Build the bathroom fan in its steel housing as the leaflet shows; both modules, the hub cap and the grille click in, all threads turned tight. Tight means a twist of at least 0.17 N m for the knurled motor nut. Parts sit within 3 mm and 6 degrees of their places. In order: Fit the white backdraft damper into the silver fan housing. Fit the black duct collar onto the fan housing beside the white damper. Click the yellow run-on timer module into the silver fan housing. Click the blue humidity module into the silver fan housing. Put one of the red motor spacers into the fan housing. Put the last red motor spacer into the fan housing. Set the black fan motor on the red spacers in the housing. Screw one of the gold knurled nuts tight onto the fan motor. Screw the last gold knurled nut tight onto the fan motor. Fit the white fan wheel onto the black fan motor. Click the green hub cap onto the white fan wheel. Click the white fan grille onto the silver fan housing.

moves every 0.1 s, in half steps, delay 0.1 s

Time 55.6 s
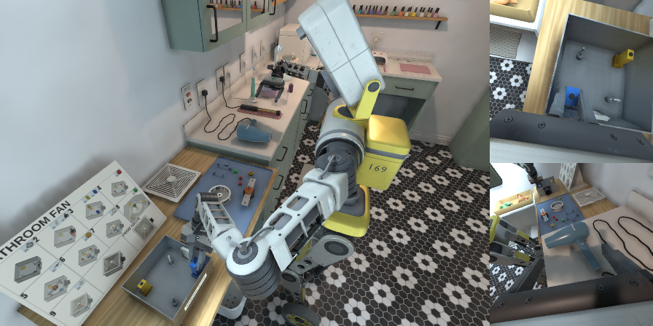C540 R535635541456557431416500554110e606602524 L465677330478587455410500545021e509604295

L500508500
L500516500
L501518498
L503514499
L502508501
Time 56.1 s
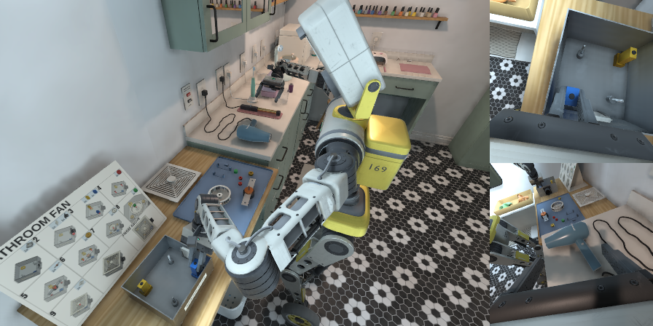C540 R535635541456557431416500554110e606602524 L465680329478587455410500544021e508605295

hold
L500502500502502501500
hold
hold
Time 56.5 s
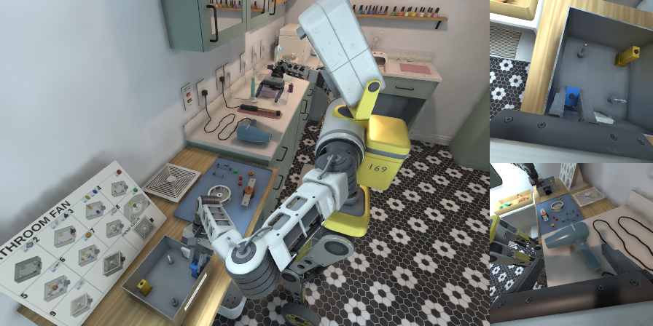C540 R535635541456557431416500554110e606602524 L466681329477587456411500545021e509605295

L499512502
L499522502
L500526500
L500526500
